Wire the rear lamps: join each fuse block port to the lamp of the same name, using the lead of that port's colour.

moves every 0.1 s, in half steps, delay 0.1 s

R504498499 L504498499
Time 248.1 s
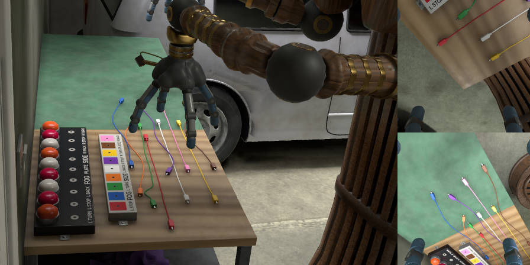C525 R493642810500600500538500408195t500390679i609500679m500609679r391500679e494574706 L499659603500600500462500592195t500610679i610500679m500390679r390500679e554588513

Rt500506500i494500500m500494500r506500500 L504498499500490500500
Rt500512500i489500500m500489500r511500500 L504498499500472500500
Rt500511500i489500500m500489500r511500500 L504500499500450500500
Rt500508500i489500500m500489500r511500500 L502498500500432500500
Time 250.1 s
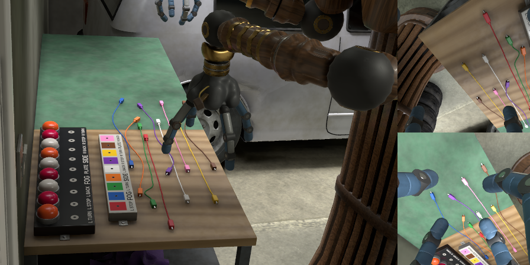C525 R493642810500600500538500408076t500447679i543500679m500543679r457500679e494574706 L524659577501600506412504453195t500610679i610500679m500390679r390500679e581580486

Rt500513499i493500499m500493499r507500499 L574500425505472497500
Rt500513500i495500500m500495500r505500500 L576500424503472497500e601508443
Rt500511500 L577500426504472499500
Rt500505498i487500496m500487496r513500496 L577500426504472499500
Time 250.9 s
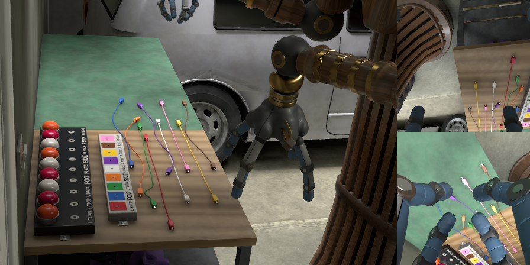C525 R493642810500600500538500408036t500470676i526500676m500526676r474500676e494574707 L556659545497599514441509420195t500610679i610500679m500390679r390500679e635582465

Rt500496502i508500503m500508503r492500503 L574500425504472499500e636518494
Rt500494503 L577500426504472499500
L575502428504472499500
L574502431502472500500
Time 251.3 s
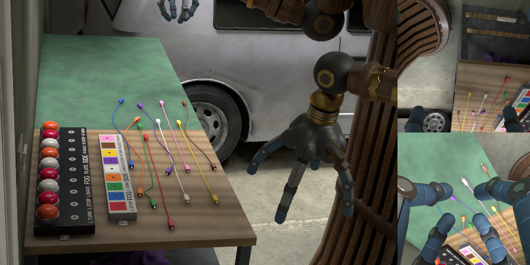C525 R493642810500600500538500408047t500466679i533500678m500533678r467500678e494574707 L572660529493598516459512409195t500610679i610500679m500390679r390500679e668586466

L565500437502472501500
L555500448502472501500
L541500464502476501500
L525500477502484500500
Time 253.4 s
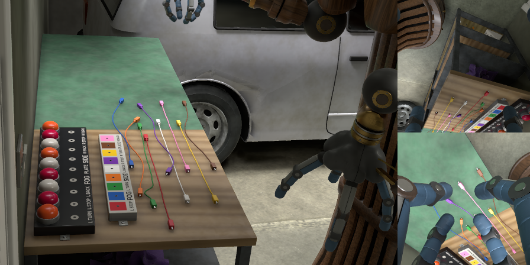C525 R506643815501600500532499405048t500466679i533500678m500533678r466500678e503574711 L580659516489598517477514404195t500610679i610500679m500390679r390500679e684588464

B499533453
B499524466
B499511483
R496508509
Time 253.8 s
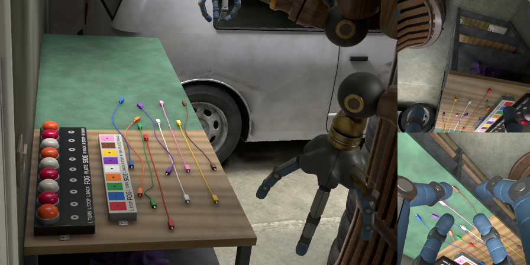C525 R535641816500600500521500402048t500466679i534500678m500533678r466500678e516574716 L571660510491598519465515407195t500610679i610500679m500390679r390500679e669588450

hold
hold
hold
hold
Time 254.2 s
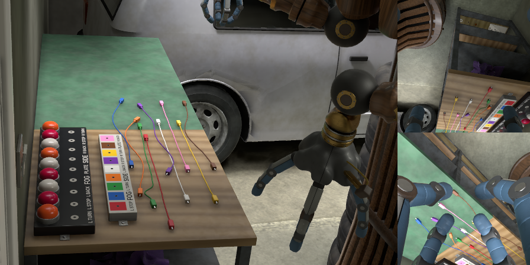C525 R534643819500600500520500402048t500466679i534500678m500533678r466500678e515574717 L570659513491598518465514407195t500610679i610500679m500390679r390500679e669588451

hold
hold
hold
hold
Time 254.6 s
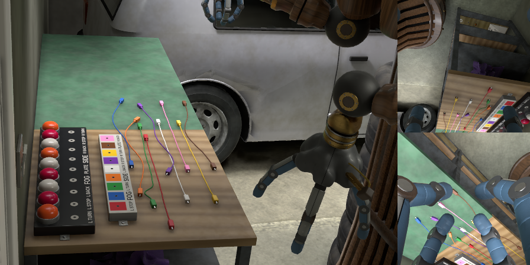C525 R534642817500600500520500402048t500466679i534500678m500533678r466500678e515574716 L571660512491598519465515407195t500610679i610500679m500390679r390500679e670588451

L502498501
R504490499e500492498 L502490500e496492499
R504474499e500476498 L504476499e496476499
R502456500e500462498 L504460499e496462499
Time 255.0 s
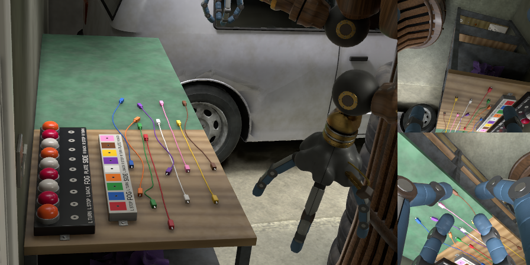C525 R534641818500600500520500402048t500466679i534500678m500533678r466500678e515573716 L570659512491598519465515407195t500610679i610500679m500390679r390500679e670587451

R502448500e500458498 L504450499e496454499
R504450499e500458498 L502450500e496456499
R504456499e500460498 L502456500e494458499
R502462500e500464498 L502462500e494462499
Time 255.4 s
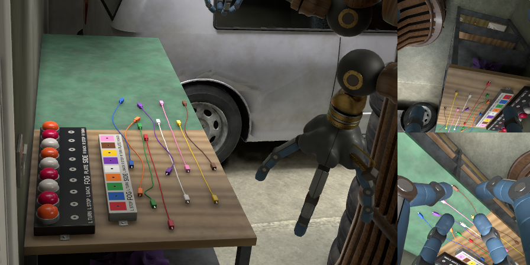C525 R534630818500600500520500402048t500466679i534500678m500533678r466500678e516562716 L571648512491598519465515407195t500610679i610500679m500390679r390500679e670576451

R502468500e498468499 L502468500e495468497
R502482500e496476499 L502482500e495478497
hold
hold
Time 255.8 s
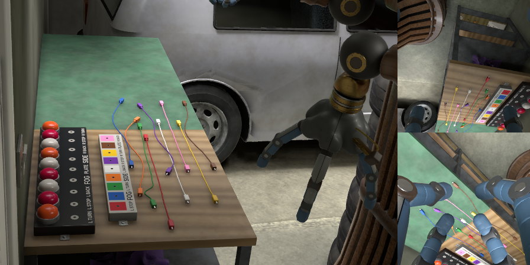C525 R534625818500600500520500402048t500466679i534500678m500533678r466500678e515556716 L571642512491598519465515407195t500610679i610500679m500390679r390500679e670571451

hold
hold
hold
R504498501
R504502501501500498500
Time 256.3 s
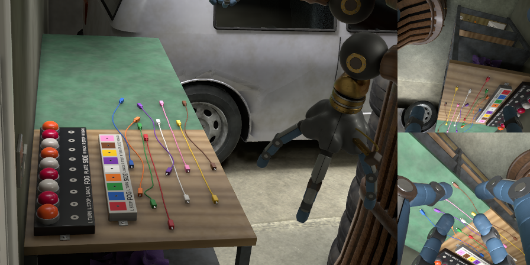C525 R534625818500600500520500402048t500466679i534500678m500533678r466500678e515557716 L571643512491598519465515407195t500610679i610500679m500390679r390500679e670571451

R503508503503500495500
R504514507506500492500
R504518509510498489500e490516484
R505522511511498487500e489518480
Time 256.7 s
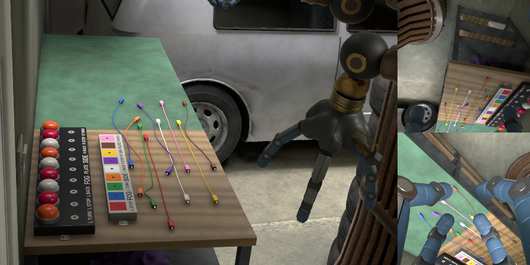C525 R535628819505600503521502402048t500466679i534500678m500533678r466500678e514560714 L571643512491598519465515407195t500610679i610500679m500390679r390500679e670571451

R506526515515498486500e486526475
R507530519519498483500e483534471
R507530521520496481500e482540467
R506530523522494478500e481548465
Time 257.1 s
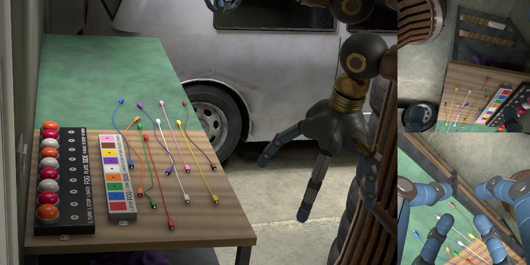C525 R536634823516598515523511403048t500466679i534500678m500533678r466500678e511566709 L571642512491598519465515407195t500610679i610500679m500390679r390500679e670571451

R502530524525494476500e481554463
R500526527529492475500e481556457
R497522530531488476500e483560453
R493518530533486476500e485560446
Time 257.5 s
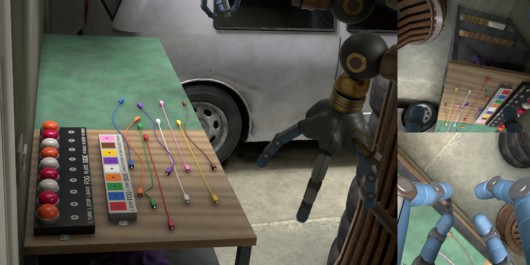C525 R536640830532589534531524408048t500466679i534500678m500534678r466500678e507578702 L570643512491598519465515407195t500610679i610500679m500390679r390500679e670571451

R485512530537484475500e487564446
R478508528537480475500e490570441
R470500528539476474500e494574440
R459496526540474476500e498574439
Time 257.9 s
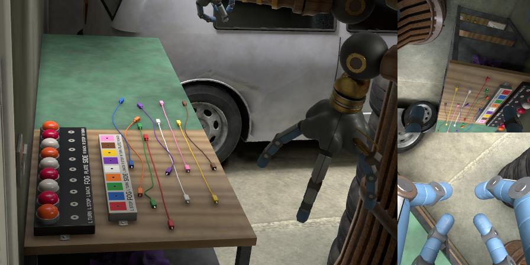C525 R533641837540570559549538422048t500466679i534500678m500534678r466500678e505591690 L571643512491598519465515407195t500610679i610500679m500390679r390500679e670571451

R447492521540470478500e502574438
R437490513540468478500e506580439
R427486505540464480500e510580440
R417486497539462480500e515578441
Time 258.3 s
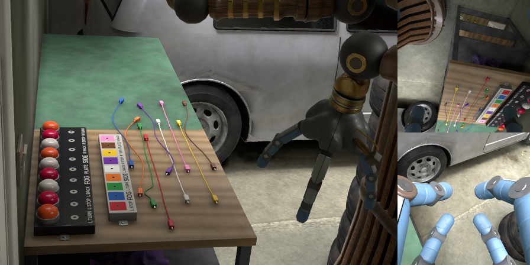C525 R522639842536546581568547444048t500466679i534500678m500534678r466500678e505602681 L571643512491598519465515407195t500610679i610500679m500390679r390500679e670571451

R408488487537460483500e520580440
R402492476535456483500e524580445
R397496467533456484500e528578446
R397500457529454485500e531574449
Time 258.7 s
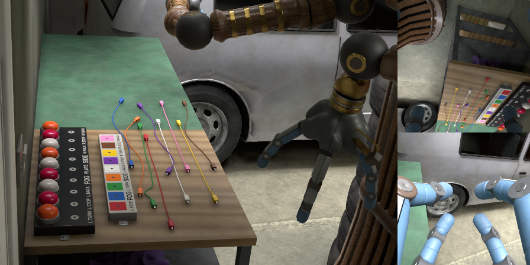C525 R498635839509515598588546485048t500466679i534500678m500534678r466500678e510621667 L571643512491598519465515407195t500610679i610500679m500390679r390500679e670571451

R397504449528454487500e534572455
R399508440526454488500e535568459
R404516433521454487500e536564463
R404524424517452486500
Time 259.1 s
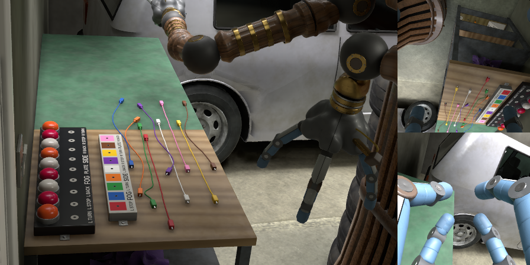C525 R475636828478496597591536522048t500466679i534500678m500534678r466500678e517634657 L571643511491598519465515407195t500610679i610500679m500390679r390500679e670571451

R414528424516456488500
R427528425514460490500
R435530425512462489500
R444530429510464489500 L503498503
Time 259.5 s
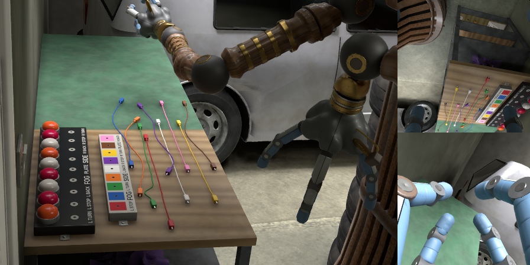C525 R455642810448490585581523553048t500466679i534500678m500534678r466500678e524644651 L571643511491598519465515407195t500610679i610500679m500390679r390500679e670571451

R454532435506468490500
R463530441504472493500
R469526448504476493500
R475522457504480493500
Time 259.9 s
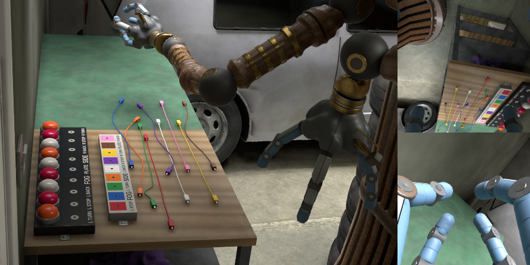C525 R444648795429490570569515571048t500466679i534500678m500534678r466500678e529651648 L571643512491598519465515407195t500610679i610500679m500390679r390500679e670571451

R482518467503484495500
R491514478501488496500
R494510485501492498500
hold
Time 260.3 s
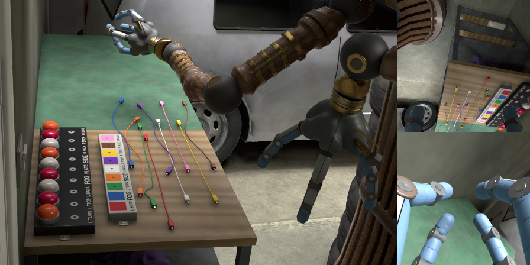C525 R440652787422492562561511578048t500466679i534500678m500534678r466500678e532654647 L571643512491598519465515407195t500610679i610500679m500390679r390500679e670571451

hold
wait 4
R501500504
hold
hold
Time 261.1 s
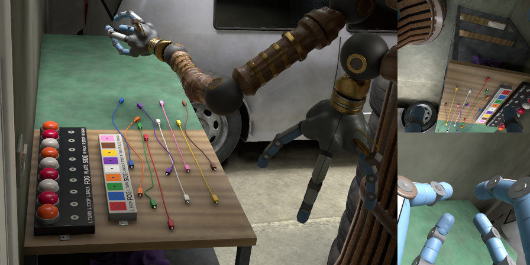C525 R439652787422492561561511579048t500466679i534500678m500534678r466500678e532654647 L571643512491598519465515407195t500610679i610500679m500390679r390500679e670571451

hold
R501500504
R501496504
R501490506500498502500
R500482508e501506512
R501476512502498501500e502508516
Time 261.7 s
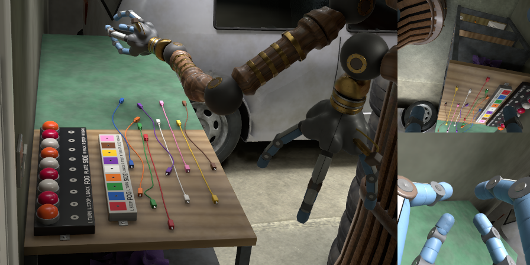C525 R439651787421491561560511579048t500466679i534500678m500534678r466500678e532654648 L571643512491598519465515407195t500610679i610500679m500390679r390500679e670571451

R499470515505496503500
R499464515505494505500
R499460515505494505500e497508523
R497452515507494504500e500510527
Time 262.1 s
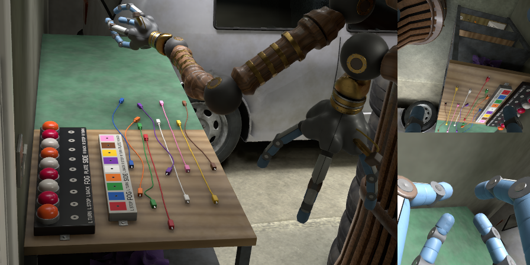C525 R438644790419487558557510582048t500466679i534500678m500534678r466500678e532656653 L571643512491598519465515407195t500610679i610500679m500390679r390500679e670571451

R497448515507492504500e502512533
R499444513507490504500e500510535
R499444513509490504500e503512536
R498440511511490504500e503514540
